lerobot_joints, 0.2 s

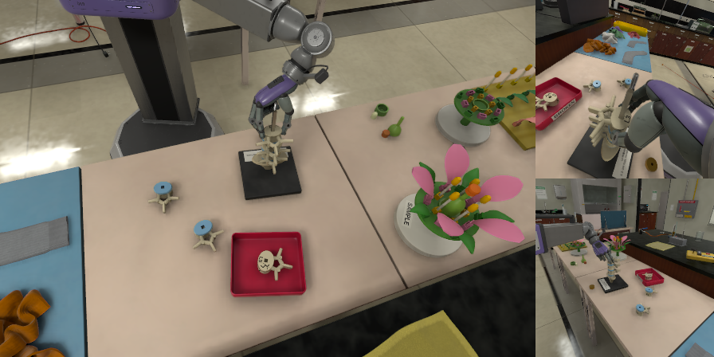R joints -59 85 231 -41 -99 146, 532 517 963, 42 8 -91, 18 -98 0, 38, tips 15 17 122, 24 71 123, 6 70 123, -8 29 64, -17 31 56. Torso joints 705. Base. Camera 1023 482 1551, -51 4 -86, -1 100 6
{"j1.pos": -58.9, "j2.pos": 84.8, "j3.pos": 231.0, "j4.pos": -41.1, "j5.pos": -99.2, "j6.pos": 145.8, "grip.pos": 41, "thumb_x.pos": 15.0, "thumb_y.pos": 17.0, "thumb_z.pos": 121.6, "index_x.pos": 24.1, "index_y.pos": 70.5, "index_z.pos": 123.1, "middle_x.pos": 6.5, "middle_y.pos": 70.1, "middle_z.pos": 122.9, "ring_x.pos": -8.3, "ring_y.pos": 28.7, "ring_z.pos": 63.9, "little_x.pos": -17.1, "little_y.pos": 31.4, "little_z.pos": 55.9, "t1.pos": 704.6, "forward.pos": 0.0, "left.pos": 0.0, "turn_left.pos": 0.0}

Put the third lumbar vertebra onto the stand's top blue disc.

{"j1.pos": -58.9, "j2.pos": 84.8, "j3.pos": 230.7, "j4.pos": -41.0, "j5.pos": -99.2, "j6.pos": 145.7, "grip.pos": 26, "thumb_x.pos": 15.1, "thumb_y.pos": 20.3, "thumb_z.pos": 120.8, "index_x.pos": 24.1, "index_y.pos": 68.9, "index_z.pos": 122.5, "middle_x.pos": 6.5, "middle_y.pos": 68.5, "middle_z.pos": 122.5, "ring_x.pos": -8.7, "ring_y.pos": 28.7, "ring_z.pos": 63.4, "little_x.pos": -16.6, "little_y.pos": 31.4, "little_z.pos": 56.5, "t1.pos": 704.6, "forward.pos": 0.1, "left.pos": 0.0, "turn_left.pos": 0.0}
